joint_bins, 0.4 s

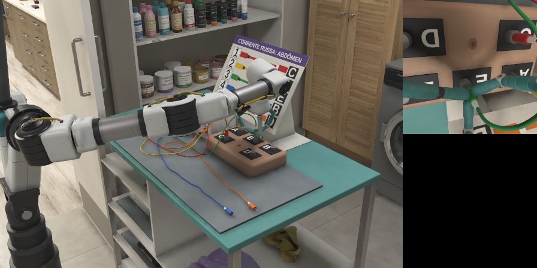R joints 108 34 -105 42 -63 79 127, 790 -242 74, 16 27 -95, 50 81 32, 6, tips 0 -7 163, 10 3 167, -10 4 167. Torso joints 252. Base. Camera -176 -1384 832, 49 75 -44, 83 -56 -4

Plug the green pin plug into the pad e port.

123 129 128 128 127 123 126 21 128 128 128 128 128 128 128 128 128 128 128 128 128
